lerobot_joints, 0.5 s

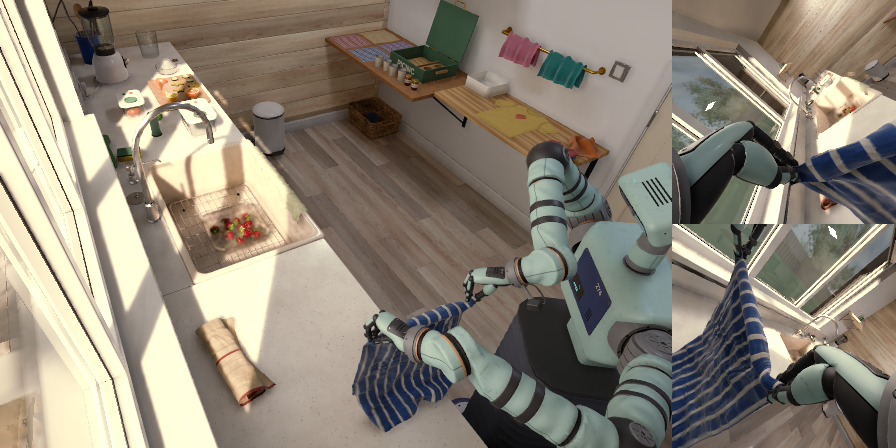R joints 139 20 -93 93 128 -106 148, 395 104 1259, 13 -4 -99, 94 -31 14, 0, tips 14 32 106, 18 44 106, 3 40 106. L joints 96 76 -75 79 129 -48 -1, 620 272 1302, 34 -22 -91, -76 50 -41, 0, tips 11 -31 105, 18 -40 105, 4 -40 106. Torso joints 337. Base. Camera 683 792 2063, 4 -74 -67, -99 -11 6
{"right_j1.pos": 139.3, "right_j2.pos": 20.1, "right_j3.pos": -93.2, "right_j4.pos": 92.5, "right_j5.pos": 127.9, "right_j6.pos": -105.6, "right_j7.pos": 148.2, "right_grip.pos": 0, "right_thumb_x.pos": 14.2, "right_thumb_y.pos": 31.8, "right_thumb_z.pos": 106.3, "right_index_x.pos": 18.4, "right_index_y.pos": 43.8, "right_index_z.pos": 106.0, "right_middle_x.pos": 3.0, "right_middle_y.pos": 40.2, "right_middle_z.pos": 106.3, "left_j1.pos": 95.7, "left_j2.pos": 76.1, "left_j3.pos": -75.2, "left_j4.pos": 78.8, "left_j5.pos": 128.7, "left_j6.pos": -47.7, "left_j7.pos": -0.7, "left_grip.pos": 0, "left_thumb_x.pos": 11.3, "left_thumb_y.pos": -31.3, "left_thumb_z.pos": 105.1, "left_index_x.pos": 18.0, "left_index_y.pos": -40.0, "left_index_z.pos": 104.8, "left_middle_x.pos": 3.7, "left_middle_y.pos": -39.6, "left_middle_z.pos": 105.6, "t1.pos": 336.8, "forward.pos": 0.0, "left.pos": 0.0, "turn_left.pos": 0.0}

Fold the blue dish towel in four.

{"right_j1.pos": 134.4, "right_j2.pos": 23.8, "right_j3.pos": -96.0, "right_j4.pos": 98.3, "right_j5.pos": 120.6, "right_j6.pos": -102.0, "right_j7.pos": 148.9, "right_grip.pos": 0, "right_thumb_x.pos": 15.2, "right_thumb_y.pos": 58.6, "right_thumb_z.pos": 94.9, "right_index_x.pos": 15.7, "right_index_y.pos": 28.2, "right_index_z.pos": 99.4, "right_middle_x.pos": 3.9, "right_middle_y.pos": 31.8, "right_middle_z.pos": 101.4, "left_j1.pos": 94.2, "left_j2.pos": 70.0, "left_j3.pos": -77.0, "left_j4.pos": 76.6, "left_j5.pos": 123.2, "left_j6.pos": -43.2, "left_j7.pos": 1.0, "left_grip.pos": 0, "left_thumb_x.pos": 14.9, "left_thumb_y.pos": -56.2, "left_thumb_z.pos": 94.5, "left_index_x.pos": 15.8, "left_index_y.pos": -26.1, "left_index_z.pos": 98.1, "left_middle_x.pos": 4.2, "left_middle_y.pos": -31.4, "left_middle_z.pos": 100.9, "t1.pos": 336.8, "forward.pos": 0.1, "left.pos": 0.0, "turn_left.pos": 0.0}
